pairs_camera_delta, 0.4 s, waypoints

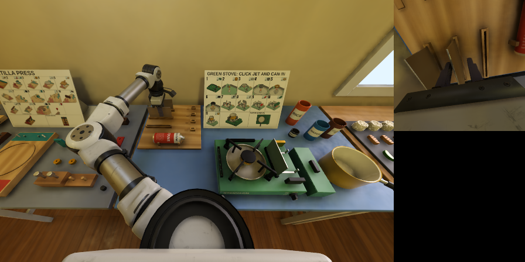R -196 -110 744, 0 64 77, -1 77 -64, 36. Base. Head 0 50. Camera 567, 0 -64 -77

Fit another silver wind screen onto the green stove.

position x=+0 y=+10 z=+12 rotation rx=+0.1 ry=+0.0 rz=+0.0 | base forward=+0 left=+0 turn_left=+0.0
